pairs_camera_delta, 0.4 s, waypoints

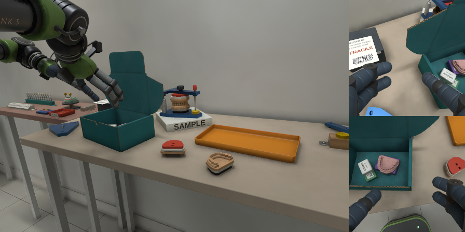R -188 -48 604, 37 63 68, 83 11 -54, 72, tips 0 -45 145, 12 44 146, -12 44 147. L -363 -116 856, 73 48 48, 42 24 -87, 42, tips 0 30 145, 12 -29 146, -12 -29 146. Base. Camera 287, -6 -96 -29

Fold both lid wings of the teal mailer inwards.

R: position x=+1 y=+0 z=+1 rotation rx=+0.0 ry=+0.0 rz=+0.1 grip=+1 thumb thumb_x=+0 thumb_y=+0 thumb_z=+0 index index_x=+0 index_y=+0 index_z=+0 middle middle_x=+0 middle_y=+1 middle_z=+0 | L: position x=+1 y=+0 z=+1 rotation rx=-0.1 ry=+0.0 rz=+0.2 grip=-1 thumb thumb_x=+0 thumb_y=+0 thumb_z=+0 index index_x=+0 index_y=+0 index_z=+0 middle middle_x=+0 middle_y=+0 middle_z=+0 | base forward=-22 left=+76 turn_left=-9.2
